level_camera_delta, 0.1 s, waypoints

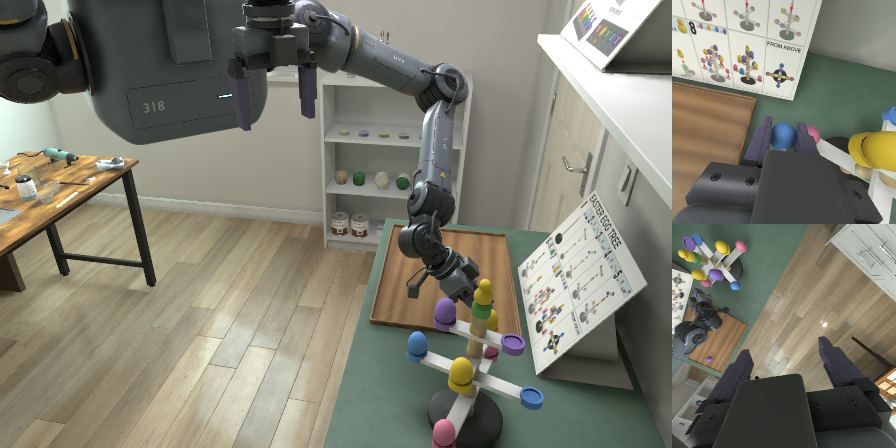R -91 216 734, 0 100 0, -85 0 -52, 94. L 306 665 845, 70 71 -13, -19 0 -98, 34. Base. Camera 816, -1 48 88, 100 1 0

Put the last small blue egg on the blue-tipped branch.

R500500500 L548463474500529500487 B500500500
